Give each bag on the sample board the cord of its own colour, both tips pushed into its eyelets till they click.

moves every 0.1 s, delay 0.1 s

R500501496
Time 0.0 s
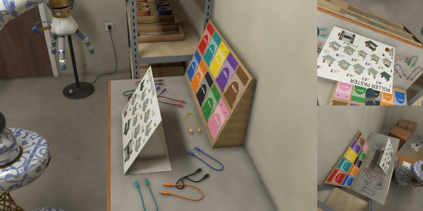C534 R419623513502600500503500600142t500418647i571541647m429541647e355602487

R505501499
R505495499e494492506
R504487499e493483505
R504481499e494478505
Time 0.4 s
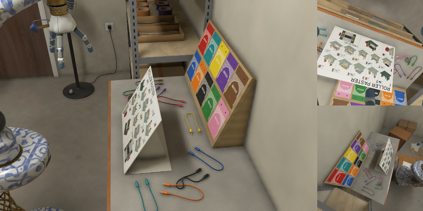C534 R418620513502600500503500600142t500418647i571541647m429541647e354600487

R505477498e496478506
R504476499e496479507
R503480499e494479506
R504482499e493479506
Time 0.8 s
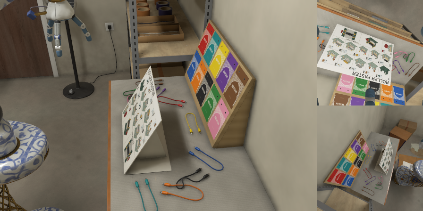C534 R418609513502600500503500600142t500418647i571541647m429541647e355591487

R505483498e492479506
R504483499e492479506
R504483499e492479506
R504482498e492479507
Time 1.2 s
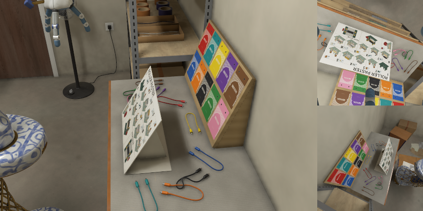C534 R418600513502600500503500600142t500418647i571541647m429541647e355582487

R504485498e490479506
R504491499e489481505
hold
R505502499
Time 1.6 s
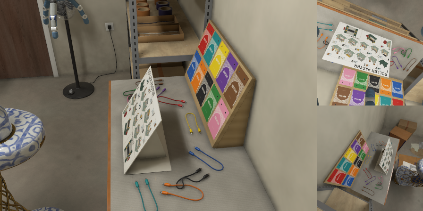C534 R418594513502600500503500600142t500418647i571541647m429541647e354573487

hold
hold
R512512495498500501500t500501500i499500500m501500500
R520524492496500501500t500507500i494497500m506497500
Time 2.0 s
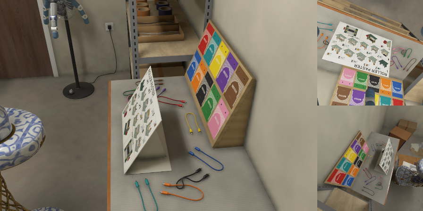C534 R419595513502600500503500600142t500418647i571541647m429541647e354573487

R527533489495501501500t500512500i490494500m510494500
R530537488494501501500t500511500i491494500m509494500
R532539487493500501500t500509499i491495499m509495499
R532539487492500501500t500506500i491495500m509495500
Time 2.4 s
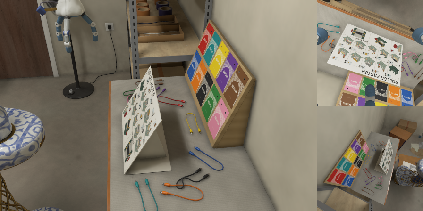C534 R429609508500600492504508600123t500431647i560535647m440535647e359574487

R531539487492501500500t500505500i490495500m510495500
R531539487493501500500t500505500i490494500m510494500
R532539487493500500500t500507500i490494500m510494500
R531539488493500501500t500508500i490494500m510494500
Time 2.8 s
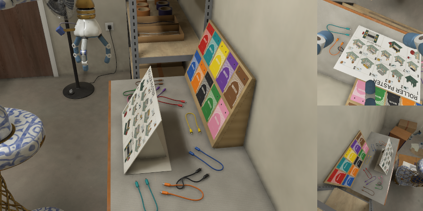C534 R442626502499598480505520598100t500438647i548528647m452528647e368576488

R526533491494500500500t500508500i490494500m510494500
R520524493496500500500t500508500i490494500m510494500
R511513496498500500500t500508500i490494500m510494500
R506505498t500508500i489494500m511494500
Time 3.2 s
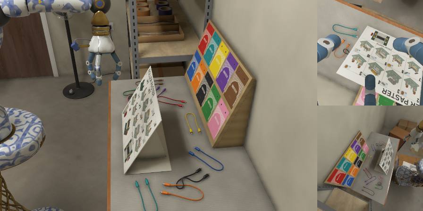C534 R451638498498596473505527596075t500448647i537521647m463521647e377580489

Rt500511500i489494500m511494500
Rt500512500i489494500m511494500
Rt500512500i489493500m511494500
Rt500512500i493496500m507496500
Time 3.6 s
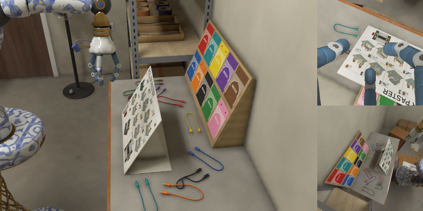C534 R451638498499596473505527596047t500461647i524514647m476514647e378580489

R504502499t500512500i495497500m505497500
R506503499t500513500i497498500m504498500
Rt500502499i495497498m505497498
R504503499t500511495i483490491m517490491
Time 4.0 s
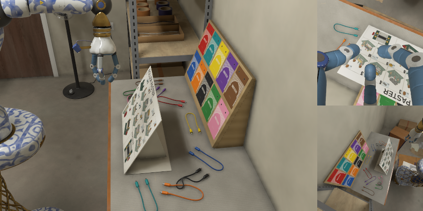C534 R452638498499596473505527596027t500476647i518510647m483510647e378580489

Rt500504500i499500500m500499500
Rt500509497i492495496m508495496
Rt500515493i485491490m515491490
Rt500499502i506503503m494504503 B501502500
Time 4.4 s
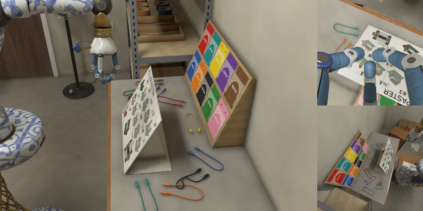C534 R452639498499596473505527596008t500484644i508505643m491505643e378580489

B503508501
B506514503
B508520504
Rt500499500 B511527505
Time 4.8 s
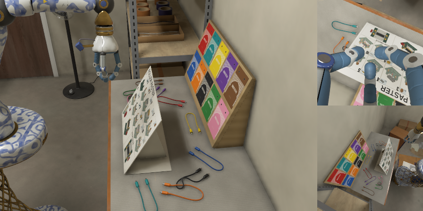C534 R454638503499596473504527596020t500482647i515508647m485509647e380580492

Ri501501500 B513533506
B515537507
B517542508
B519547509
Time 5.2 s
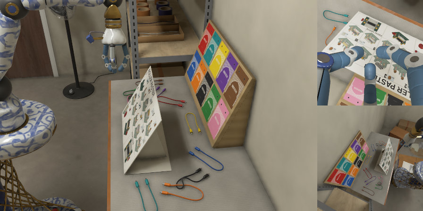C534 R460638521500596473502527596022t500481647i516509647m484510647e386580507

B521551510
B522554510
B523557510
B524558510
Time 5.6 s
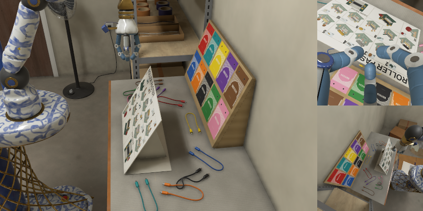C534 R471639545500596473499527596022t500481647i517509647m484510647e395580531

B524559510
B523562512
R496498507 B523562512
B524559511
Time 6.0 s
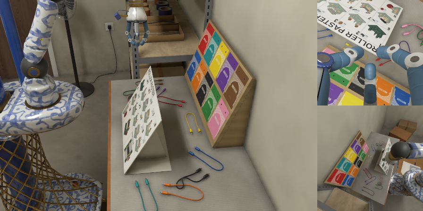C534 R478639581502596472496528596022t500481647i517509647m484510647e402579562

B524558511
B523556511
B522553510
R501500497500501500500 B520549509
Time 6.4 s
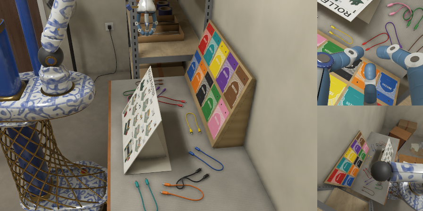C534 R487639610502596473493527596022t500481647i517509647m484510647e410579590

B518545509
B516541508
B515536506
B513530505
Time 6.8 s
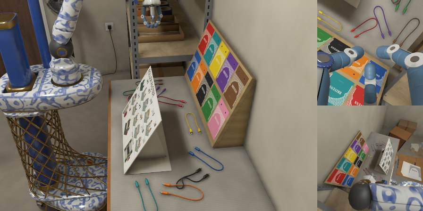C534 R492639633503596472491528596022t500481647i517509647m484510647e417579613

B510524505
B507518504
B504512502
hold
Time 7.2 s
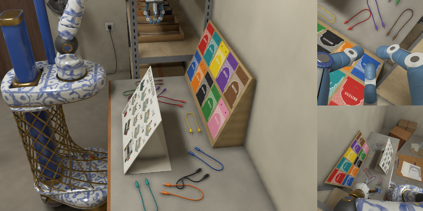C534 R495639645503596473490528596022t500481647i517509647m484510647e420579625

hold
hold
hold
hold
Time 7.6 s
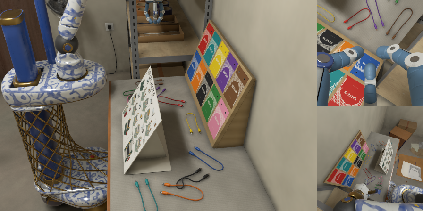C534 R495639645503596473490528596022t500481647i517509647m484510647e420579626

hold
hold
R504503498
R515510490499501499500
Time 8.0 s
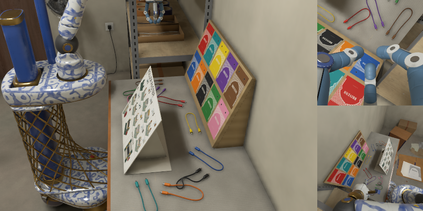C534 R495639645503596473490527596022t500481647i517509647m484510647e420579626

R531523476497503498500
R545537461494504497500
R555550446492504496500
R559561430491504496500e548531487
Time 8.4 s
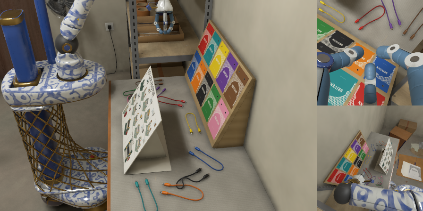C534 R511652632504594466495534594022t500481647i517509647m484510647e429584626

R556571416490503497500e550538479
R548578407489501497500e547543475
R536581404489499498500e541547472
R523580407490498500500e534548469
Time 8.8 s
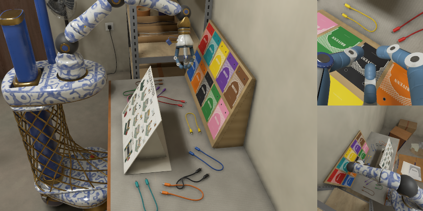C534 R534684594504588453500547588022t500481647i517509647m484510647e452601619

R511574415491497500500e527545469
R502564429493496500500
R496551446495496501500
R495534465497497501500
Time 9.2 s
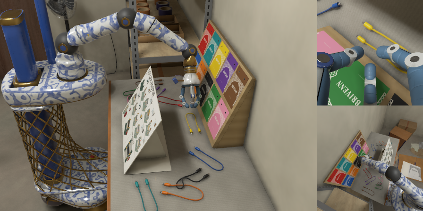C534 R538714560504582443496557582022t500481647i517509647m484510647e464622605

R497517482
R499505494499499499500
R500501500
hold
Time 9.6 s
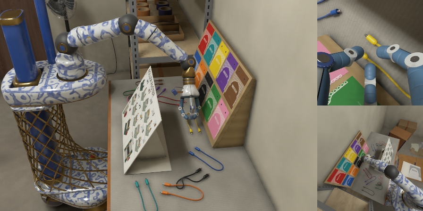C534 R537721553505581441494559581022t500481647i517509647m484510647e466628601

hold
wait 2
R499499500
R497498501
hold
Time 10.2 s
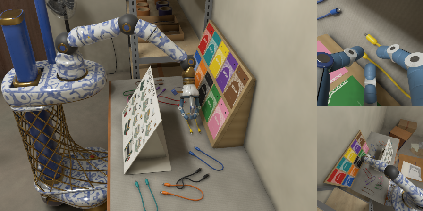C534 R537721553505581441494559581022t500481647i517509647m484510647e466628602

hold
hold
R501510492494499500500
R501520485488499499500
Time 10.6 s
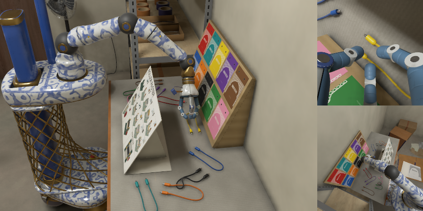C534 R537721553505581441494559581022t500481647i517509647m484510647e466627602

R501524484487499499500
R501523486488498499500
R501518489492498499500
R501512493
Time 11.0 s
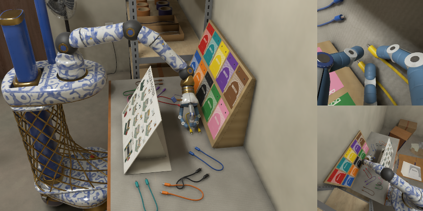C534 R537730546507569428493572569022t500481647i517509647m484510647e470638606

R500506497
hold
hold
R500502499i501503501
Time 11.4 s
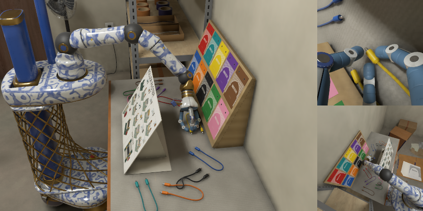C534 R538733544508567427493574567020t500481647i516508646m484507646e470641607

Rm499503501
Rm499504501
Ri501504501
Rm499505501
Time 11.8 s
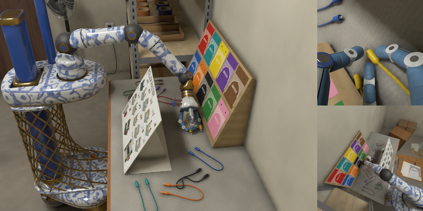C534 R538733544508567427493574567020t500481647i516508646m484507646e470641607

Ri501504501
Ri501505501
Rm498505501
Ri501505502
